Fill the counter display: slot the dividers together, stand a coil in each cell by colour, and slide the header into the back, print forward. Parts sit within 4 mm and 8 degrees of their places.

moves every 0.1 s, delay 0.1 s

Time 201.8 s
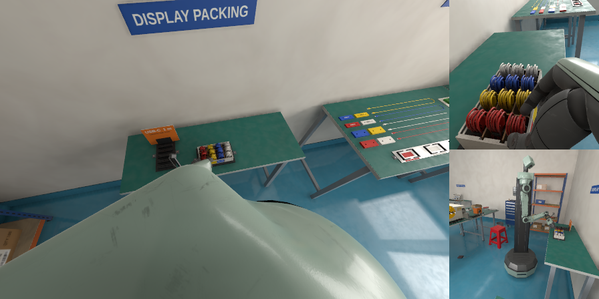C559 R468683349492574566599499513018t520531648i520583650m508554576r487552568e505662247 E556559

R502494500t499497500m500500507r500499506
R502494500m500500507r500499506
R504490501499501500500m500501505r500499507
R507483502497500501500m500501504r500499506
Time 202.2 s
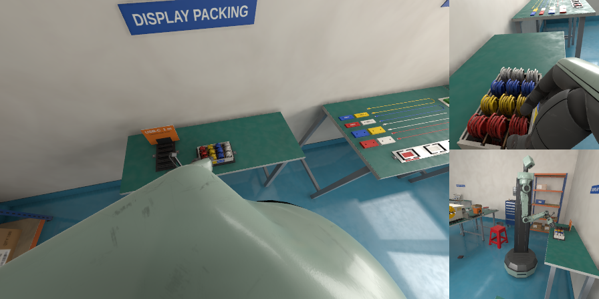C559 R470680350492575566599499513020t520529648i520583650m508553584r487550575e504662247 E556559

R513482509492501503500m500500503r500499505
R522487518486503507500m500500503
R527491525483504510500
R531494531486502509500m500500502
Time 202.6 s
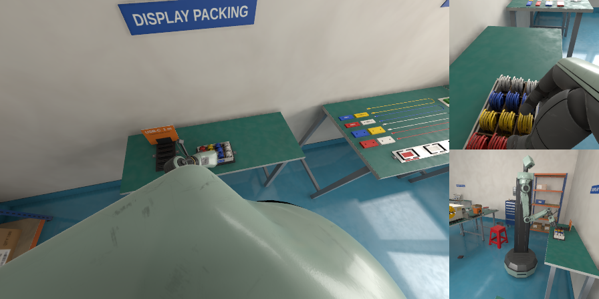C559 R478674356486585551599511509021t520528648i520583650m508553587r487549579e500661256 E556559

R533496535489500508500m500500502
R535499535494498505500
R537502533502494499500m500500501
R535505526506491496500
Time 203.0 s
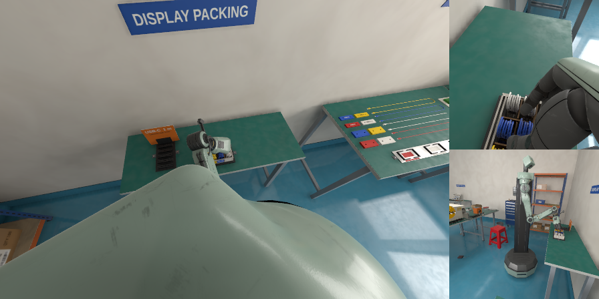C559 R493674371478588543597519512021t520528648i520583650m508553589r487549580e500659267 E556559

R529508514506492496500
R519508505505495497500
R508505501
R501502500
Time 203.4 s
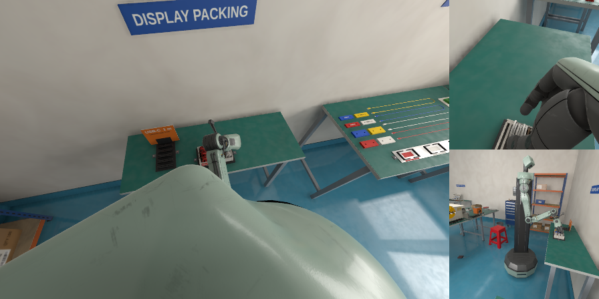C559 R502676376477586545597515521020t520528648i520583650m508553589r487549580e504660263 E556559

hold
hold
hold
R500508499
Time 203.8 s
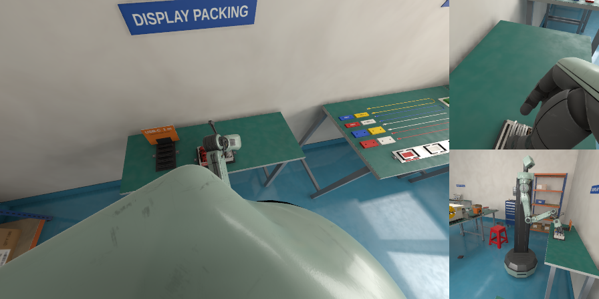C559 R502677376477586546597514521020t520528648i520583650m508553589r487549580e504660263 E556559

R500516498
R500517498
R501513498
R501508499
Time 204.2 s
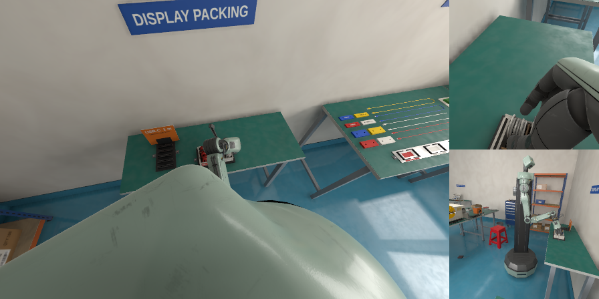C559 R502683375477586546597514521020t520528648i520583650m508553589r487549580e505661259 E556559

R500504500
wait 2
Rt500501500
Rt500505500i500496500
hold
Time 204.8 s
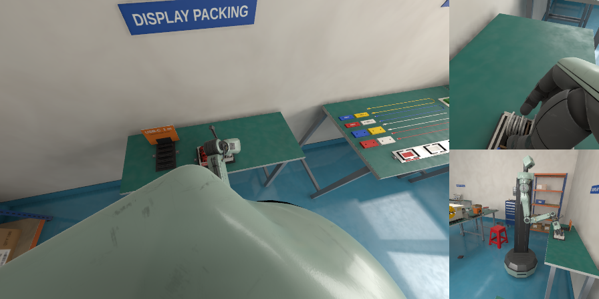C559 R502684375477586546597514521020t520529648i520583650m508553589r487549580e505661259 E556559

Rt500504500
Rt499500500i499500500
Rt500503499i500496499m500500499r500500499
Rt501506499i501493499m500500496r500500496
Rt501507499
Rt501507499m500500496r500500496
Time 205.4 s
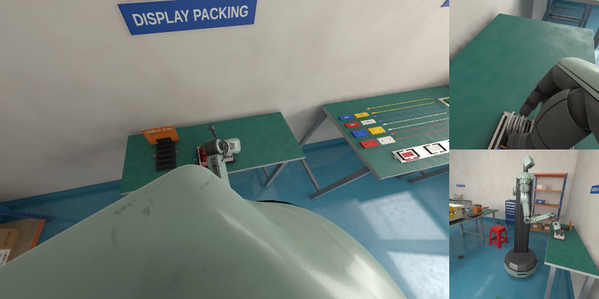C559 R502684375477586546597514521015t520532649i520580650m508553587r487549577e505661259 E556559

Rt501508498i501493498m500500496r500500497
Rt500509498i501492498m500500496r500500497
Rm500500496r500500497
R500499500m500500496r500501497
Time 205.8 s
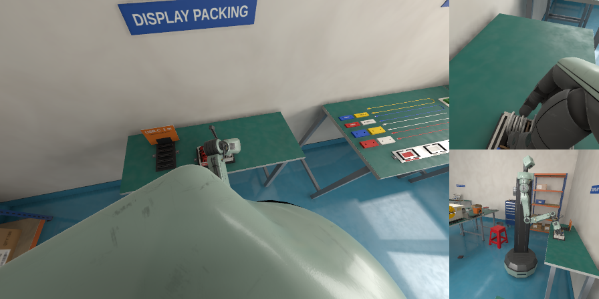C559 R502684375477586546597514521014t520533648i521579650m508553582r487549573e505661259 E556559

R500498500r500501497
R499498500t501509498m500500497r500501497
R498499500m500501497r500501497
R498500500
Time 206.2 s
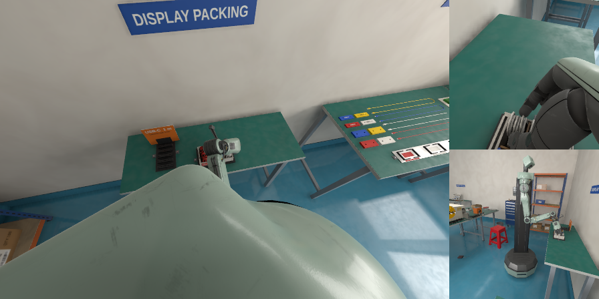C559 R502684375477586546597514521014t519533648i521579650m508553578r487550569e504661259 E556559

R498501500
R499501500
R500502500
hold
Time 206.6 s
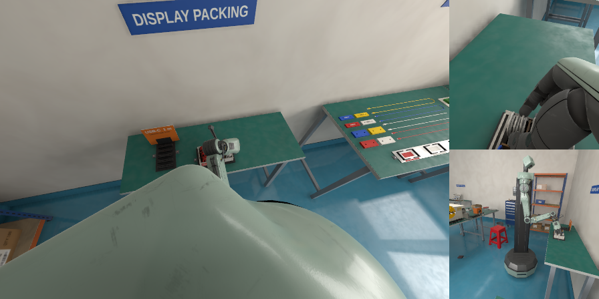C559 R501684375477586546597514521015t519533648i520579650m508554576r487551568e504661259 E556559

hold
Rt501507499i501494499r500501500
Rt500502500i500498500
Rt500499500i500501500r500499500
Rr500499500
Rt500499500i500501500
Rt500499500i500501500
